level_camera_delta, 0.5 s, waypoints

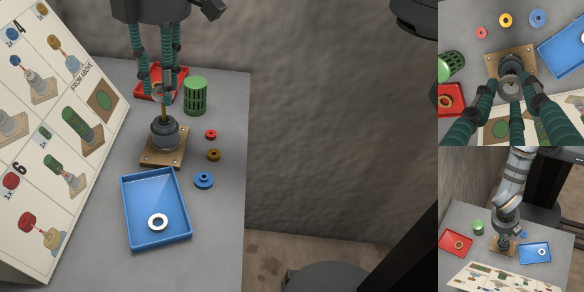R -78 337 480, 0 100 0, 41 0 -91, 38. Base. Camera 485, 5 70 71, 100 -7 0

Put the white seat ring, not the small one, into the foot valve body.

R500539500500500500490 B500501500
